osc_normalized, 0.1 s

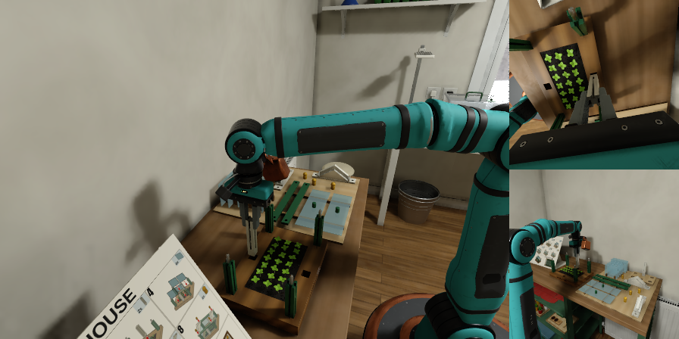R 645 157 156, 0 0 -100, 100 -10 0, 19. Camera 423 697 620, 31 -83 -47, -94 -33 -4

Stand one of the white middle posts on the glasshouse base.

[0.000, -0.002, -0.029, 0.000, 0.000, 0.000, 0.99]
